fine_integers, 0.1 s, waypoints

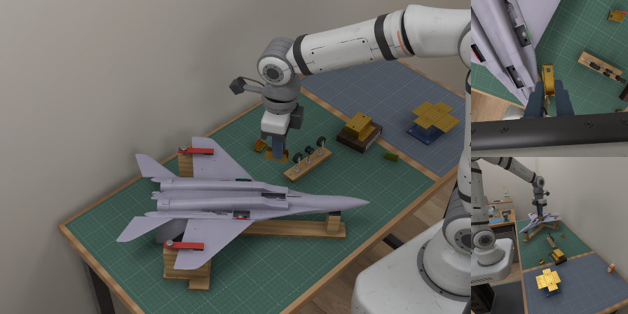R 411 207 184, -2 -3 -100, 62 -78 1, 14. Camera -315 817 1131, 57 -40 -72, -57 -82 0
41063,20697,18441,29498,10267,-471,1395

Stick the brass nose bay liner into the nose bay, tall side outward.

37121,24261,18593,28424,13252,-233,0
